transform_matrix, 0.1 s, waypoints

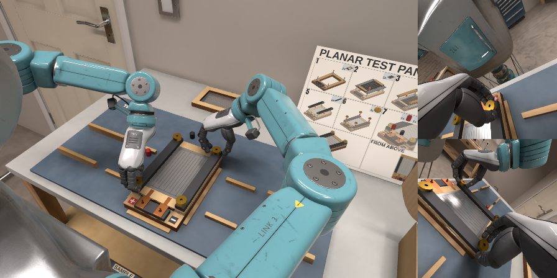R 575 -67 68, 0 0 -100, -9 100 0, 32, tips 15 23 124, 24 70 126, 6 70 125. L 389 54 68, 0 0 -100, 93 36 0, 18, tips 14 -30 124, 24 -63 125, 7 -64 125. Base. Camera 64 -313 614, 66 35 -67, 47 -88 0
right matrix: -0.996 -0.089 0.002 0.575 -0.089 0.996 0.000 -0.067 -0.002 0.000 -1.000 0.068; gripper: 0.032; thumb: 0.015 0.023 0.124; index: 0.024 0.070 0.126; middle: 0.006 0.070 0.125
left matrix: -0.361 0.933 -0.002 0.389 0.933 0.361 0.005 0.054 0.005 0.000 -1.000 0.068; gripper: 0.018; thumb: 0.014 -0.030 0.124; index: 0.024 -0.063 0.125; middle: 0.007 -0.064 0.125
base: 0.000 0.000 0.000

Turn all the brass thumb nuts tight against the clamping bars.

right matrix: -0.997 -0.077 0.002 0.575 -0.077 0.997 0.003 -0.067 -0.002 0.003 -1.000 0.068; gripper: 0.031; thumb: 0.015 0.024 0.124; index: 0.024 0.068 0.126
left matrix: -0.368 0.930 -0.001 0.389 0.930 0.368 0.000 0.054 0.000 -0.001 -1.000 0.070; gripper: 0.003; thumb: 0.013 -0.037 0.122; index: 0.023 -0.060 0.124; middle: 0.007 -0.059 0.123
base: 0.000 -0.001 0.000
